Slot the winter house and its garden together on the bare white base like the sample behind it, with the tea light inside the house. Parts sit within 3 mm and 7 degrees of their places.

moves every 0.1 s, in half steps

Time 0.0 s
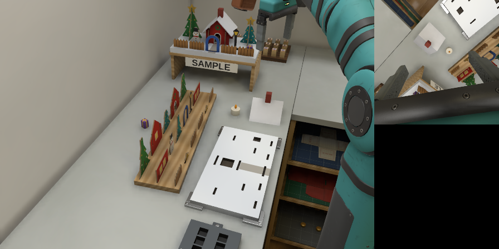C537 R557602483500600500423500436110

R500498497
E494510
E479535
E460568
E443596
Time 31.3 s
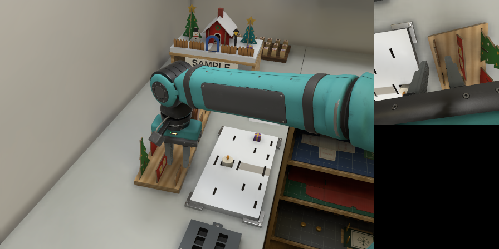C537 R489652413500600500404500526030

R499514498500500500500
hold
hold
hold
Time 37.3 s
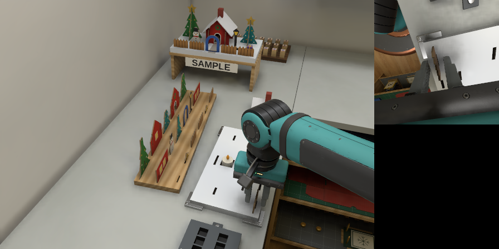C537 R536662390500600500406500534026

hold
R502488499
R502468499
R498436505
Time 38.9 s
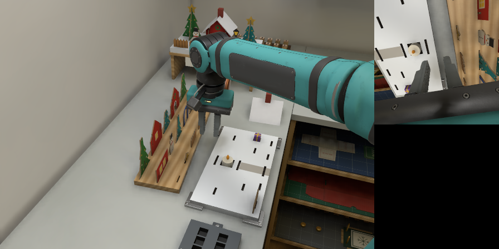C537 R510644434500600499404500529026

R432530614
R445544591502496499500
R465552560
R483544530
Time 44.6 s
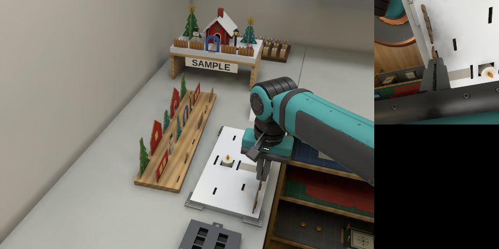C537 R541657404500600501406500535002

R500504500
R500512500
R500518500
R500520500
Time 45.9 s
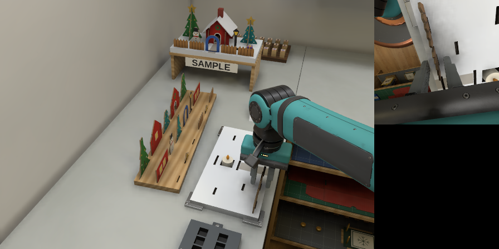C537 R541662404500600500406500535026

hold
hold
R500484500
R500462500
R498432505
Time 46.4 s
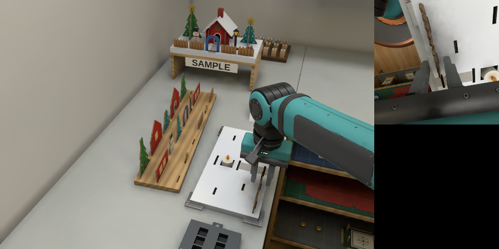C537 R541659405500600501406500535026

R492406514
R480404539
R467414566498498501500
R451444593498496501500
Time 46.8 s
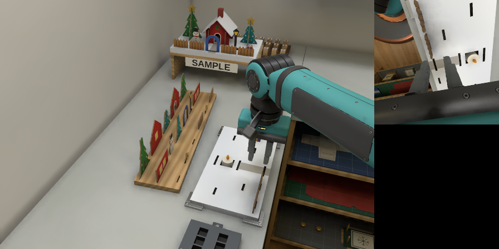C537 R539646409500600501406500535026

R441470611
R437492620500494500500
R436502624
R435506624500494500500
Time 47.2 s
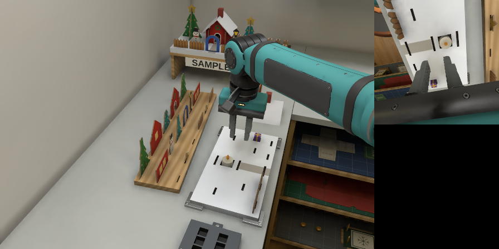C537 R528643430500600500405500532026

R434506625
R436506624500496500500
R435506624502496499500
R436506623502494499500
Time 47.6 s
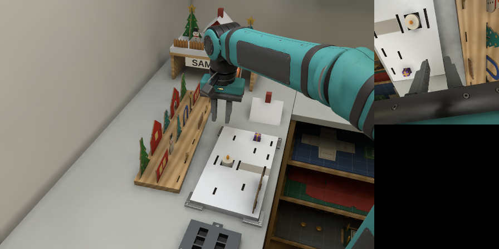C537 R517644450501600500404501529026

R435508623
R439520617501496502500
R445536604501496502500
R459546576
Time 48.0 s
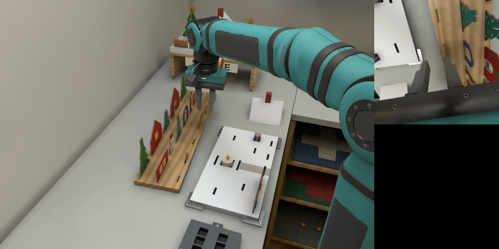C537 R507648469500600499404501527026

R475550544
R490538517
hold
hold
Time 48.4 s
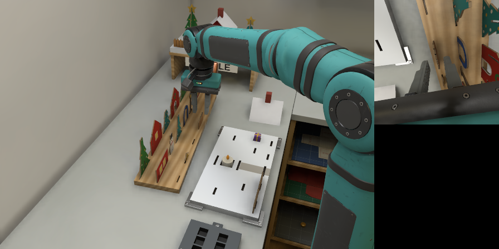C537 R505654473500600500404500526026

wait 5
R499496496
hold
hold
hold
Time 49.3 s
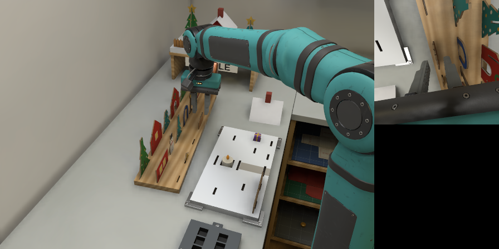C537 R505654473500600500404500526026

R501510498
R501522498
R501534498
R502536499
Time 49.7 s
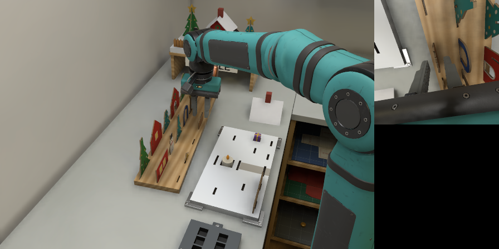C537 R505657473500600500404500526026

R501534498
R501528498
R499516498
R499508498
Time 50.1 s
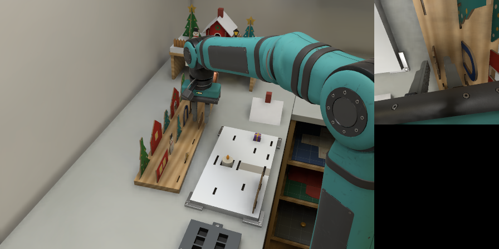C537 R505662473500600500404500526026

hold
hold
hold
R501498498500500500474
hold
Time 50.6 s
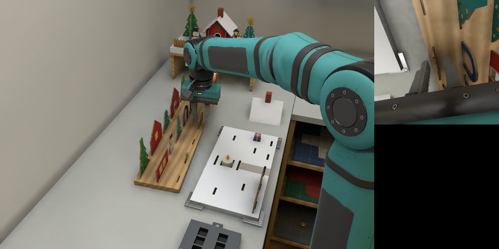C537 R505662473500600500404500526016

hold
hold
R499494498
R499476498
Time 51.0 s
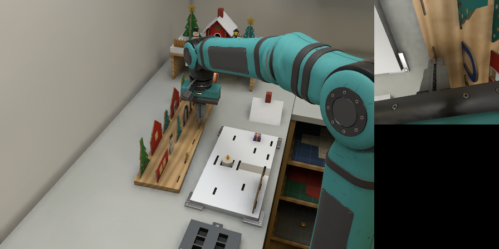C537 R505662473500600500404500526002

R503458497
R517442485
R535436468
R561444444500504500500
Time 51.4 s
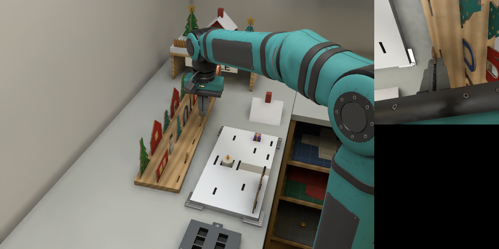C537 R508654470500600500404500526002

R583456425
R600470412500506500500
R606480407500506500500
R608486406499506498500
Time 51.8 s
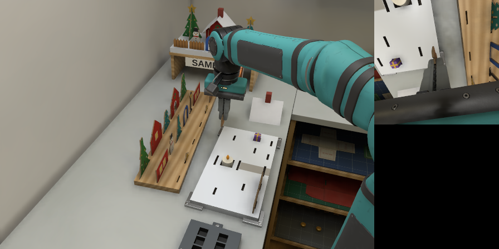C537 R523649457499600500404499530002

R608492407499506498500
R607498406499506498500
R607504407499506498500
R601516410499506498500
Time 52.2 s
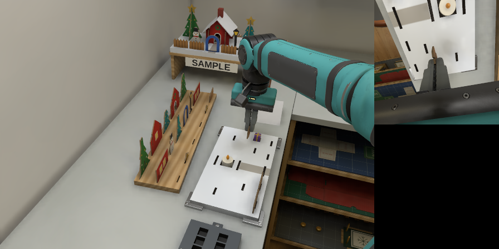C537 R541649442500600500406500533002

R593528420
R566540441
R540542464502502499500
R518532485
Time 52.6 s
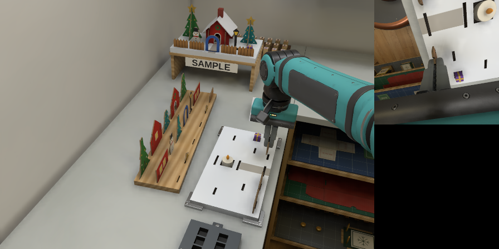C537 R551655433500600500406500534002

hold
R503504497500500500500
hold
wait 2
R502504499
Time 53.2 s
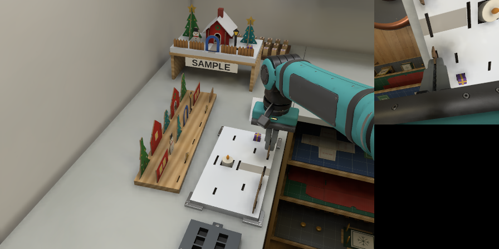C537 R551657433500600500406500534002

R502512499
R502518499
R499520498
R499520498
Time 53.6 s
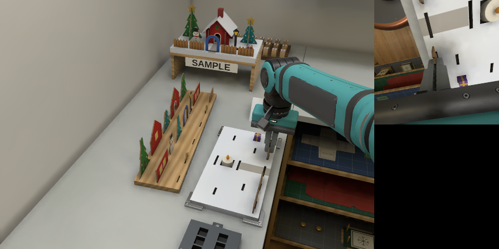C537 R551659433500600500406500534002

R499520498
hold
hold
hold
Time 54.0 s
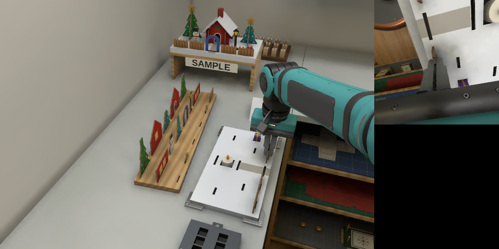C537 R551662433500600500406500534002

hold
R501498497500500500524
hold
hold
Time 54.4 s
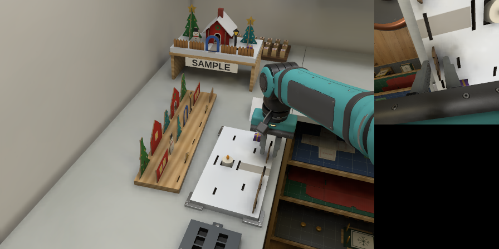C537 R551662433500600500406500534026

hold
R502488499
R502470499
R499442503
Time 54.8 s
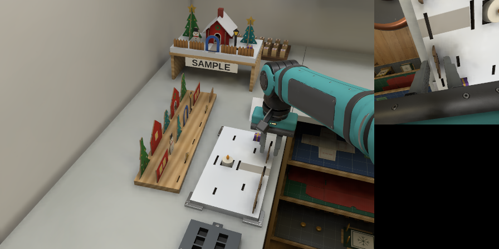C537 R551661433500600500406500534026

R495414510
R486402531
R475406558502498499500
R462428588506498498500
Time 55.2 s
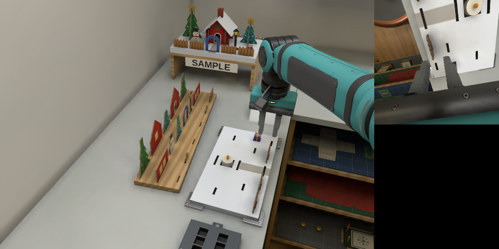C537 R549645438500600501406500534026

R451456610508496497500
R444478622508496497500
R443492626508496497500
R443496628509496497500
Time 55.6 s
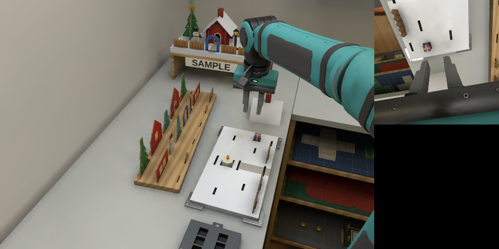C537 R540641458502600504405501532026

R442498628510496499500
R442498627510496499500
R442498629510496499500
R443498628510496497500
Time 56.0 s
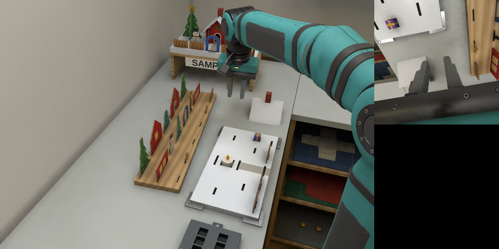C537 R531641479503599510405500530026

R442498628510496497500
R441500627510494499500
R442506626510494499500
R447522618510496499500
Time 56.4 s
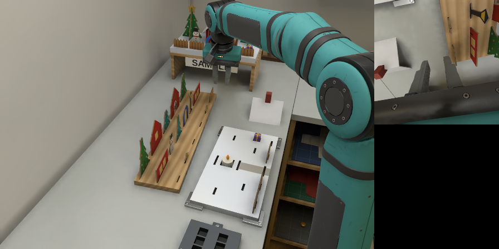C537 R523642497504599514404500528026

R454546601
R464560572
R478562541
R490548517
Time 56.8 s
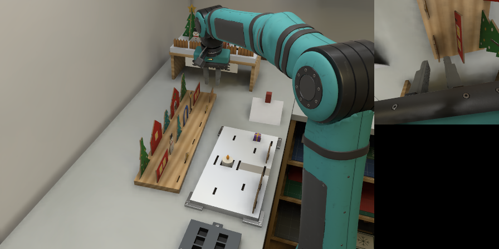C537 R516651511505599516404500527026

hold
R500510500
hold
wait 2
R501508496
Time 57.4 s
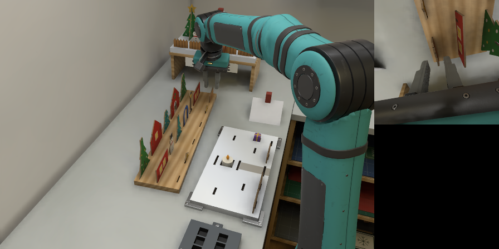C537 R516654512505599517404500527026

R501520496
R499532496
R499538498
R499534498
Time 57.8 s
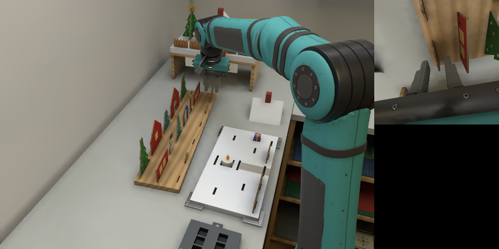C537 R516658512505599517404500527026

R501528498
hold
R499508496
hold
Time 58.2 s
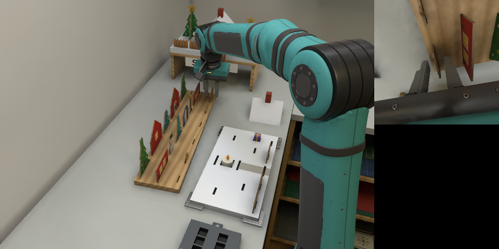C537 R516662512505599517404500527026

hold
hold
R501496498500500500474
hold
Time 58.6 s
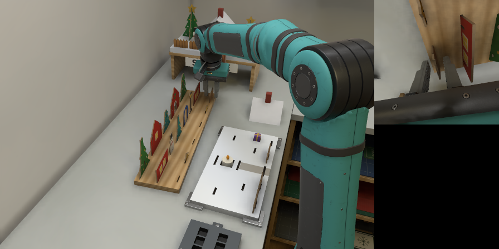C537 R516662512505599517404500527014

hold
hold
R499494498
R499478498
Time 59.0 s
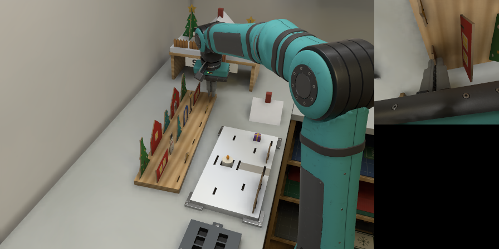C537 R516662512505599516404500527002

R501458496
R512442478
R527438455
R547446424
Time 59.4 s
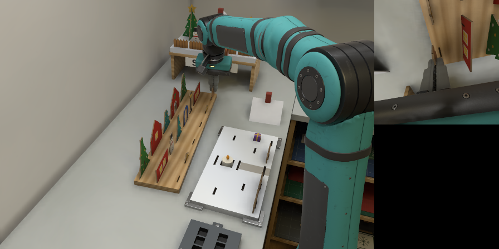C537 R518654508504599517404500527002

R561456400500502500500
R572470385500504500500
R578478377500506500500
R579486375499506498500
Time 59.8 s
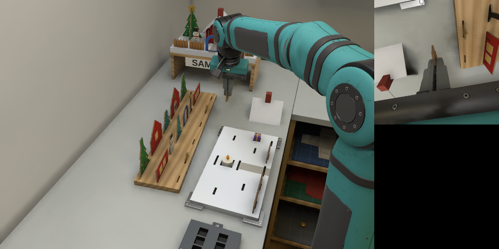C537 R530649490504598517404499529002

R580490374499506498500
R578494373499506498500
R580496374
R579500374500506500500
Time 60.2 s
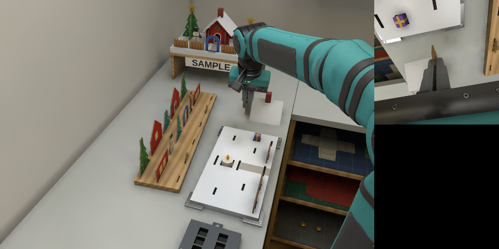C537 R542649470505598517405500532002

R579506375
R576516380500506500500
R568526392
R550536421
